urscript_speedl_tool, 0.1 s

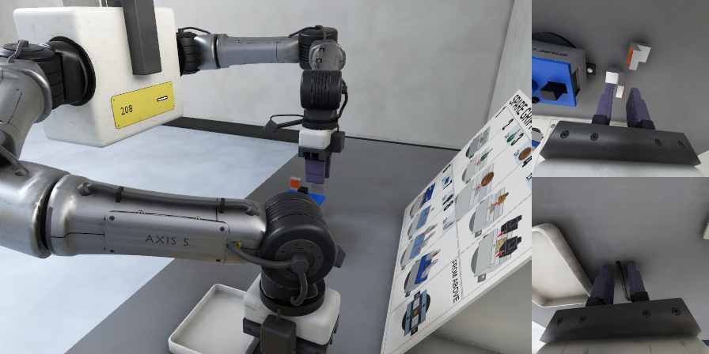R 22 378 317, -1 100 0, 91 1 -42, 24. L 102 307 711, 0 100 0, 43 0 90, 24. Base. Camera 390, -1 40 92, 100 2 0

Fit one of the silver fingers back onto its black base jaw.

speedl(in_tool([0.005, -0.001, -0.108, 0.00, 0.00, 0.00]), a=5) # right
rq_move(189) # right
speedl(in_tool([0.004, -0.003, 0.073, 0.00, 0.00, 0.00]), a=5) # left
rq_move(191) # left
set_base([0.000, 0.000, 0.00])
